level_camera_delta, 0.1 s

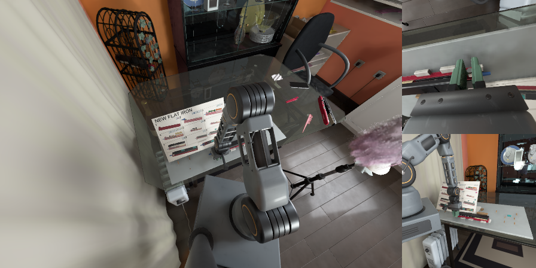R 106 782 326, 0 100 0, -93 0 -38, 13. Base. Head 12 58. Camera 828, 0 85 53, 100 0 0

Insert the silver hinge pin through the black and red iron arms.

R498500504500500500495
